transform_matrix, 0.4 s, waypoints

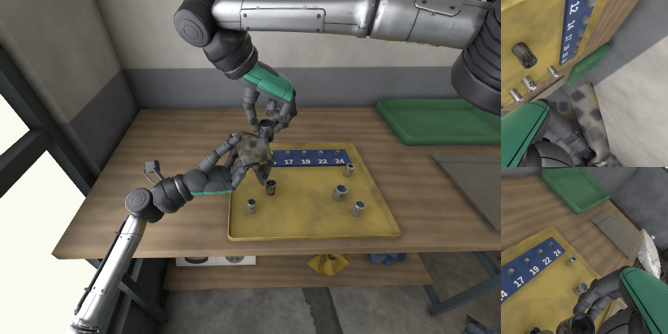R 513 -40 229, 1 2 -100, 23 -97 -1, 25, tips 15 25 124, 23 65 125, 6 65 125, -10 43 56, -22 42 51. L 498 18 196, 29 -61 74, -33 66 67, 0, tips 13 -37 125, 19 -51 126, 3 -50 126, -12 -47 122, -28 -49 109. Base. Head -1 39. Camera 128 -1 488, 71 -1 -70, -1 -100 0
right matrix: 0.973 0.229 0.007 0.513 0.229 -0.973 0.015 -0.040 0.010 -0.013 -1.000 0.229; gripper: 0.025; thumb: 0.015 0.025 0.124; index: 0.023 0.065 0.125; middle: 0.006 0.065 0.125; ring: -0.010 0.043 0.056; little: -0.022 0.042 0.051
left matrix: 0.897 -0.332 0.294 0.498 0.443 0.661 -0.606 0.018 0.007 0.673 0.739 0.196; gripper: 0.000; thumb: 0.013 -0.037 0.125; index: 0.019 -0.051 0.126; middle: 0.003 -0.050 0.126; ring: -0.012 -0.047 0.122; little: -0.028 -0.049 0.109
base: 0.000 0.000 0.000
head: -0.011 0.681

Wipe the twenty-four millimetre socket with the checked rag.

right matrix: 0.973 0.230 0.008 0.502 0.229 -0.973 0.015 -0.019 0.011 -0.013 -1.000 0.230; gripper: 0.010; thumb: 0.017 0.050 0.116; index: 0.022 0.051 0.121; middle: 0.005 0.053 0.120; ring: -0.010 0.044 0.055
left matrix: 0.897 -0.332 0.293 0.498 0.443 0.661 -0.606 0.018 0.007 0.673 0.740 0.196; thumb: 0.016 -0.058 0.118; index: 0.020 -0.039 0.121; middle: 0.004 -0.044 0.123; little: -0.028 -0.050 0.109
head: -0.012 0.678
